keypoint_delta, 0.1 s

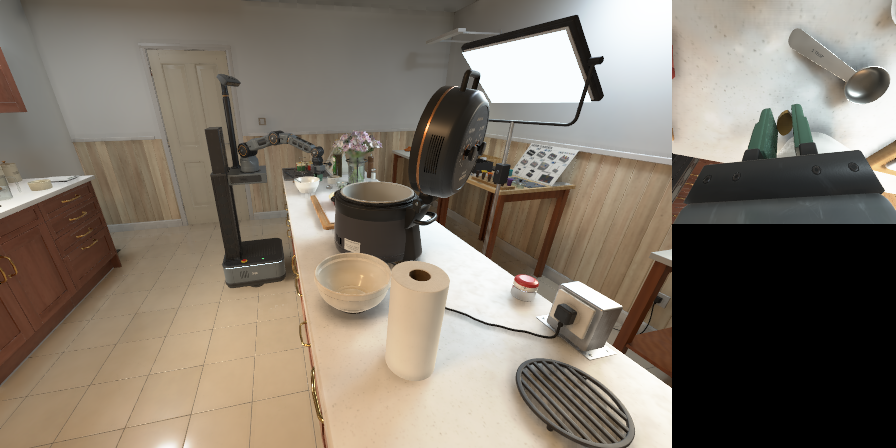R -129 489 1931, 0 100 0, 71 0 -70, 21. Base. Camera 545, 0 40 92, 100 1 0

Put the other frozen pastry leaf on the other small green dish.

R498498504503500496497500503 B500500500
